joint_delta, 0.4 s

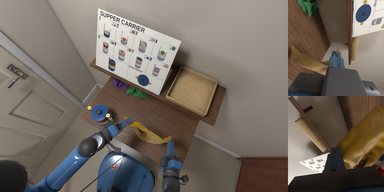R joints 2 -35 144 27 -47 -96, 410 -150 319, 87 31 -38, -46 24 -86, 2. L joints -20 -32 143 3 -43 74, 412 87 320, 86 -35 -37, 25 -34 90, 2. Torso joints 786. Base. Camera 293 -51 1037, 36 17 -92, 47 -88 2

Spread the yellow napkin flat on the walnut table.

R500500500500500500503 L500500500500501499498 B500500500
